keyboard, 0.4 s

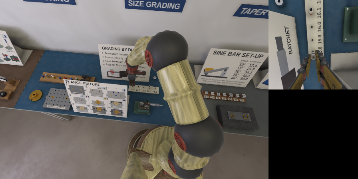R -13 860 451, -1 100 -1, -12 -1 -99, 14. Camera 940, 0 91 41, 100 0 0

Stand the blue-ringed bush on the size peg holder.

> d1 f10 x14
